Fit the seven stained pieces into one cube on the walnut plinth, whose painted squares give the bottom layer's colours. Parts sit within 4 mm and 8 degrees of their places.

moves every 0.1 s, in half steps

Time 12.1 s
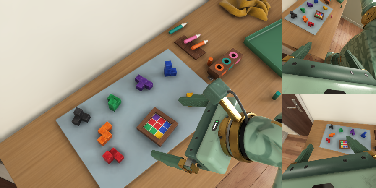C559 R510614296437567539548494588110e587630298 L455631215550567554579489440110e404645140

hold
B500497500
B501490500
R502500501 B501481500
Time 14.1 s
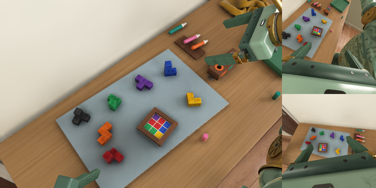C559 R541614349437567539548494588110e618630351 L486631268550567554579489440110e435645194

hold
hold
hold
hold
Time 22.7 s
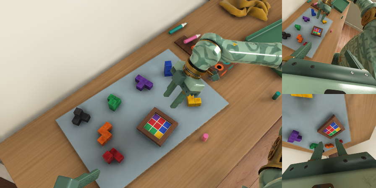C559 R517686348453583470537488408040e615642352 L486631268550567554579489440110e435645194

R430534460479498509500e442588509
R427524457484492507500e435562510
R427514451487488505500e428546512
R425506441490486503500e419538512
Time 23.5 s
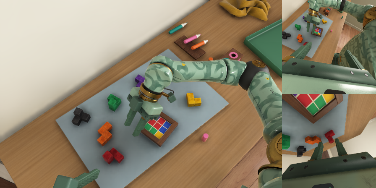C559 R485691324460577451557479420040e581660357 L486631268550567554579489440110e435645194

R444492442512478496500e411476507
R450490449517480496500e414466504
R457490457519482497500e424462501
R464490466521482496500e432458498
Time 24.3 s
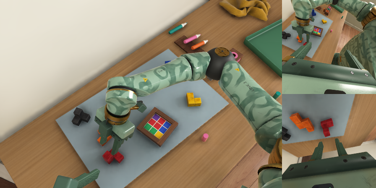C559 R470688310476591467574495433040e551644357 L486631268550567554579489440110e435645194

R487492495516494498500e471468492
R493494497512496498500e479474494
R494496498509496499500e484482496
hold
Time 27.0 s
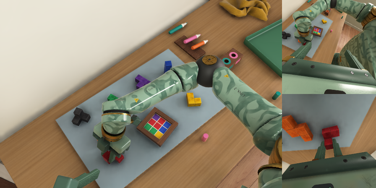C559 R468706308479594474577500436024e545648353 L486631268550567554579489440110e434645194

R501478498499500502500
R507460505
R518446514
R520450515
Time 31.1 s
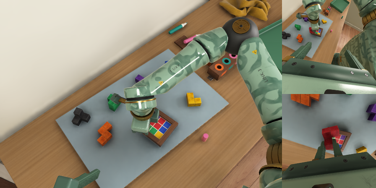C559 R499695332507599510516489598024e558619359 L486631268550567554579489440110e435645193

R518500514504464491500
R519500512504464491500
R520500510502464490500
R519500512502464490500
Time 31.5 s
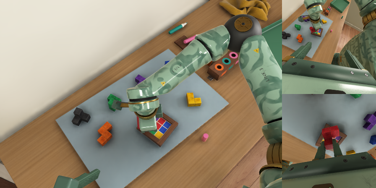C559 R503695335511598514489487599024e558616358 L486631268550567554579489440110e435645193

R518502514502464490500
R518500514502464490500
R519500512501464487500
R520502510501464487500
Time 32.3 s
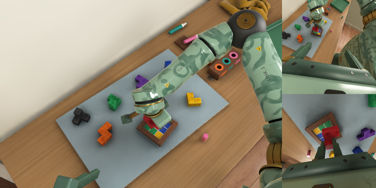C559 R511696340518596523438493579024e559612358 L486631268550567554579489440110e435645193

R515506511499464487500e500502500
R514506508499468487500e499508502
R510504506499480491500e501504503
Re500500500
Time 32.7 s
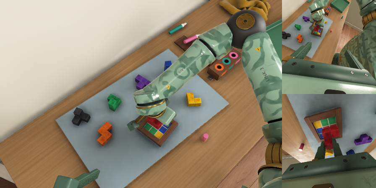C559 R513698342521594526423500564024e559613358 L486631268550567554579489440110e434645194

hold
R501498498
hold
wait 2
R502506501
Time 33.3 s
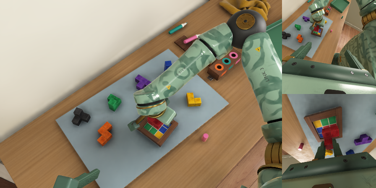C559 R513698342521594526422500563024e559613358 L486631268550567554579489440110e434645194

R502514501
R502516501
R502514501
R502510501
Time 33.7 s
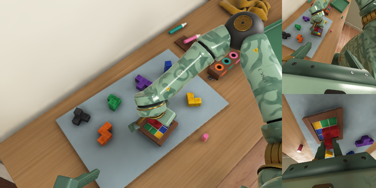C559 R514701343521594526422500563024e559615358 L486631268550567554579489440110e434645194

R502506501
hold
R500500500
R500500500
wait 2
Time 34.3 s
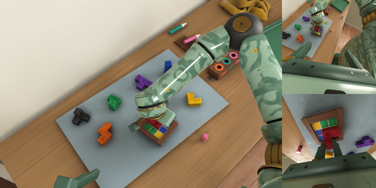C559 R514702343521594526422500563024e559615358 L486631268550567554579489440110e434645194

R500500500500500500517
hold
hold
hold
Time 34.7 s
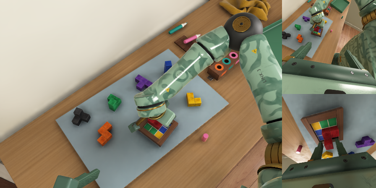C559 R514702343521594526422500563041e559615358 L486631268550567554579489440110e434645194

R501486498
R498464495
R480448496503498499500
R449442503505496498500
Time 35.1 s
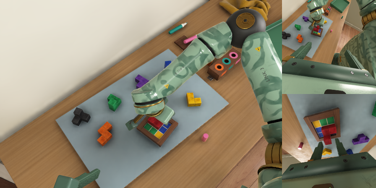C559 R512696343521594527422500562041e558612357 L486631268550567554579489440110e434645194

R421454513507494494500
R403474521507492492500
R397494525509492495500
R396506527510492496500
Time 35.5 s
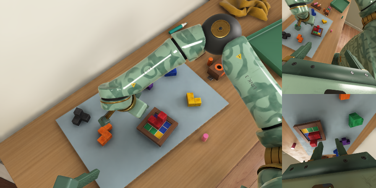C559 R490690347524591534419500558041e542608350 L486631268550567554579489440110e434645194

R397516529510492496500
R398524532509492495500
R412530531509492495500
R436530525508494497500
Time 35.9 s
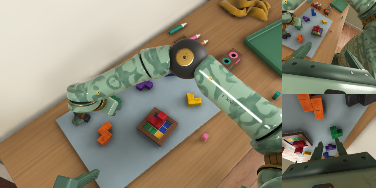C559 R470695353527587541416501554041e524616338 L485631268550568554579489440110e434645194

R461522516504496500500
R484510508
R497502503502498501500
hold
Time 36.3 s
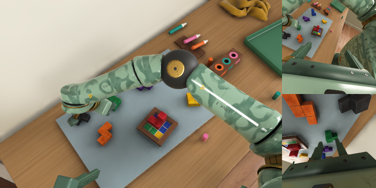C559 R466697355526587542415500553041e519620334 L486631268550567554579489440110e434645194

hold
hold
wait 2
R504522506
R506546511
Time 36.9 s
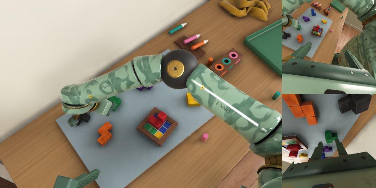C559 R466698355526587542415500552041e519621335 L486631268550567554579489440110e434645194

R510556513
R508550512502500501500
R507538509
R505526504
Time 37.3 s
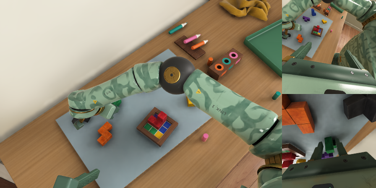C559 R468709358526586543415500552041e518628335 L486631268550567554579489440110e434645194

R504514502
R502504501
hold
hold
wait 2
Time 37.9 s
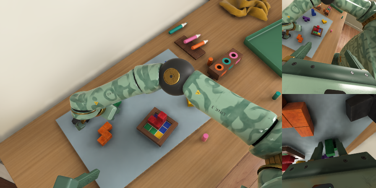C559 R468711358526587543415499552041e519630335 L486631268550567554579489440110e434645194

R500498500500500500481
hold
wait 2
R503496499
R503484499
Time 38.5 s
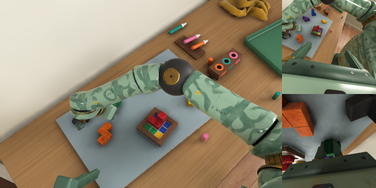C559 R468711358526587543415500552024e519629335 L486631268550567554579489440110e434645194

R503470499
R513452490
R522446483
R518462488
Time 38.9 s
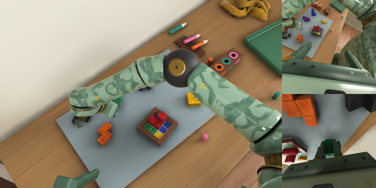C559 R470704357526587543415499552024e521622338 L485631268550567554579489440110e434645194

R509486495
hold
hold
hold
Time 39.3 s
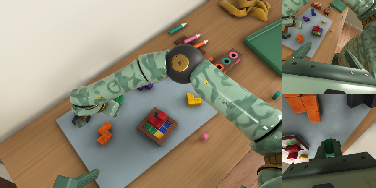C559 R471701356526587543415499552024e522620338 L485631268550567554579489440110e434645194

hold
hold
R507488494487500510500
R516478487476502521500
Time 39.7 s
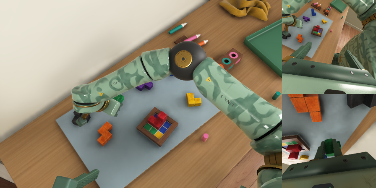C559 R472699355522590538415499553024e524620340 L485631268550567554579489440110e434645194

R524474484470502525500
R525478480469502524500
R524480479469502524500
R525482480469502524500
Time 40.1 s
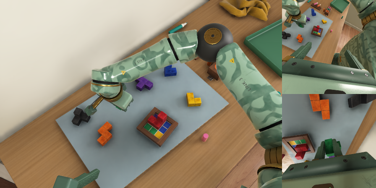C559 R477695351506598516416496554024e540617351 L485631268550567554579489440110e434645194

R530482480469502524500
R532482479469502524500
R531486478469504524500
R531486478469504522500
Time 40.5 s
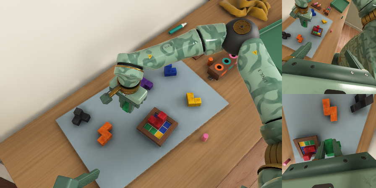C559 R483692347490599496418494557024e559620359 L486631268550567554579489440110e434645194

R532486479469502522500
R533488477467500523500
R533490477467502523500
R533490477468502521500
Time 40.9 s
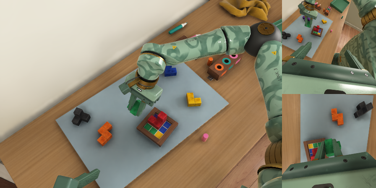C559 R491690342472591471420494560024e576627362 L486631268550567554579489440110e434645194

R533492477468502521500
R532492479468502521500
R532494479469500522500
R532498479469500522500
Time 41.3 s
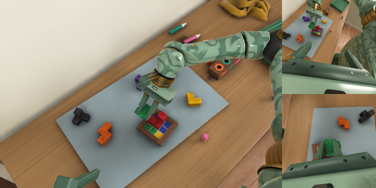C559 R497688337460579454421496562024e591632361 L486631268550567554579489440110e434645194

R532500481468502521500
R532504481468502521500
R529508482468500521500
R526510485470500520500
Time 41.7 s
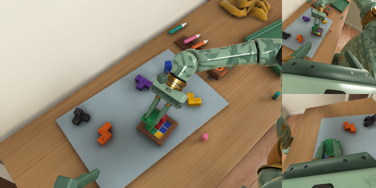C559 R504690333447556436423499563024e601637359 L486631268550567554579489440110e434645194

R515506491481500514500
R506502496491500505500
hold
hold
hold
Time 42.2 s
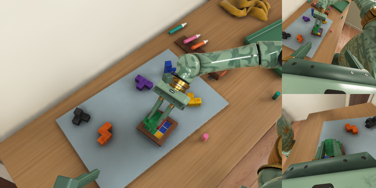C559 R505690332445550433423500564024e603638358 L486631268550567554579489440110e434645194

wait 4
R501498498
hold
hold
R499510497500498500500
R498522495
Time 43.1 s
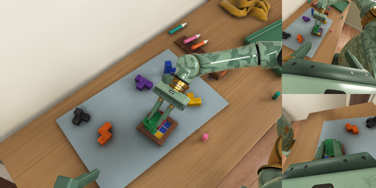C559 R505692332445550433422500563024e603638358 L486631268550567554579489440110e434645194

R499528497
R502526501
R504524502
R502518501
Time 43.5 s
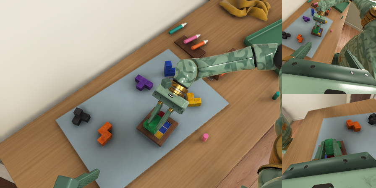C559 R505697332446550433422500563024e601640359 L486631268550567554579489440110e434645194

R500514500
R500510500
R500506500
hold
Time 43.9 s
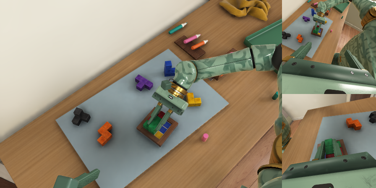C559 R505700332446550433422500563024e600641359 L486631268550567554579489440110e434645194

hold
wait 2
R501498498498500499516
hold
R500498500500500500500
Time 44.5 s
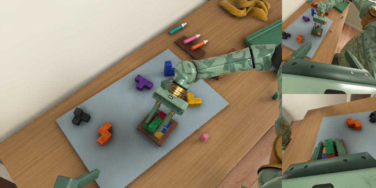C559 R505699332446550432422501563040e600641359 L486631268550567554579489440110e434645194

hold
R503490503
R511474511
R518462520508498501500
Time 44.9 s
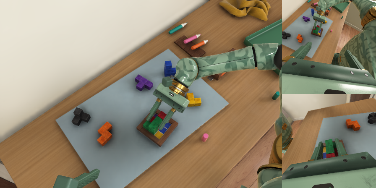C559 R506697333446550432422500563040e601640358 L486631268550567554579489440110e434645194

R520460530520496499500
R517466537528492496500
R515474543532490496500
R515480547533490494500
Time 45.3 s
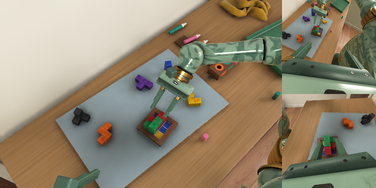C559 R510689342450564442419489557040e605636357 L486631268550567554579489440110e434645194

R516484550533488492500
R516486552533488492500
R513490553533486492500
R512492555533486492500e490484504
